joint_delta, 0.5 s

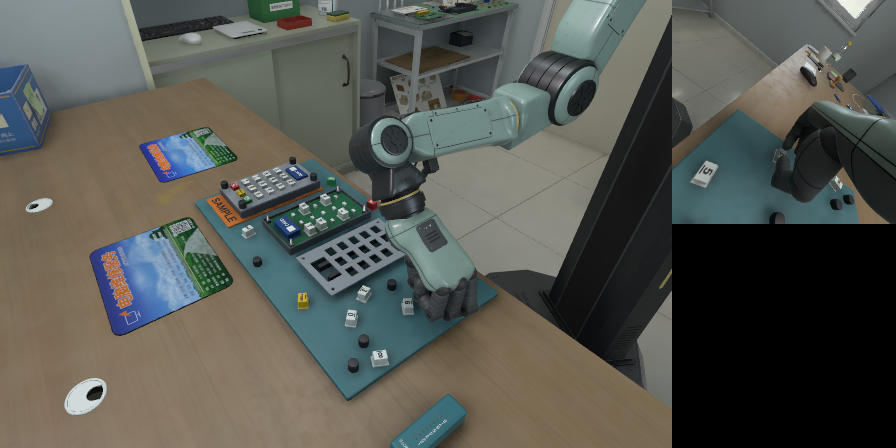R joints -23 20 74 37 -98 -94, 476 296 22, 0 0 -100, -51 86 0, 4, tips 22 39 128, 24 73 131, 8 52 90, -13 49 80. Torso joints 670. Base. Camera 656 705 522, -6 -78 -62, -100 9 -2

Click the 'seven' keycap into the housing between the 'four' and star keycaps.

R500500500500500500496t501503498i501496498m500499496r500500496 B500500500
